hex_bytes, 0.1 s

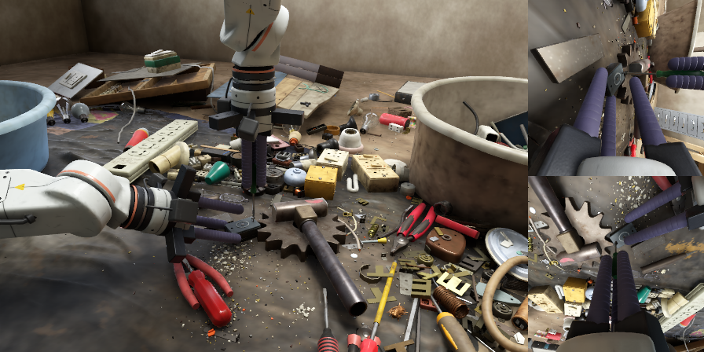R -14 280 586, 0 100 0, -72 0 -70, 11. L -51 356 564, 77 44 47, 38 -90 23, 40. Camera 388, 1 42 91, 100 -2 0

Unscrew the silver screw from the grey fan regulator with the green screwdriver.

800800800801801A4EEB1800800800800800800C19
